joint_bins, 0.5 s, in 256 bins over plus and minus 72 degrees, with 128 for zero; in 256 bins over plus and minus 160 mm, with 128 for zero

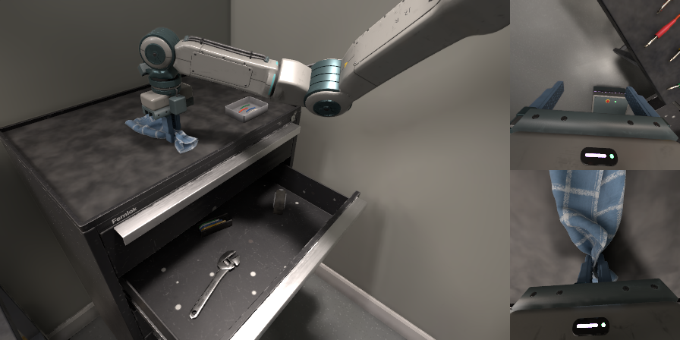R joints 23 35 77 33 -102 35, 575 -531 322, 0 0 -100, -68 -73 0, 8. L joints 43 0 60 0 -103 0, 724 239 342, 0 0 -100, 0 -100 0, 110. Torso joints 930. Camera 435 113 715, -8 -78 -61, -100 7 5

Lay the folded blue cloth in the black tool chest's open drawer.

126 135 151 133 118 139 20 128 128 128 128 128 128 255 128
